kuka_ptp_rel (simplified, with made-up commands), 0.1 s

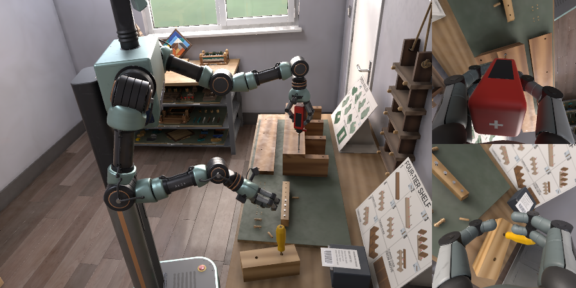R joints -23 7 123 -7 -53 56, 464 -288 1000, 73 -13 -67, 40 -72 57, 22, tips 0 -20 129, 12 19 131, -12 19 131. L joints 57 -11 45 -4 -101 -27, 672 124 1099, 3 -4 -100, -82 57 -4, 35, tips 0 25 144, 12 -27 147, -12 -28 147. Torso joints 887. Base. Camera 285 -1157 1784, 1 86 -51, 99 -7 -10

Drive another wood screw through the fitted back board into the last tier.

R: GRIP(21.9)
L: PTP_REL {A1 0.12, A2 0.02, A3 -0.43, A4 0.04, A5 0.30, A6 0.02}
L: GRIP(20.1)
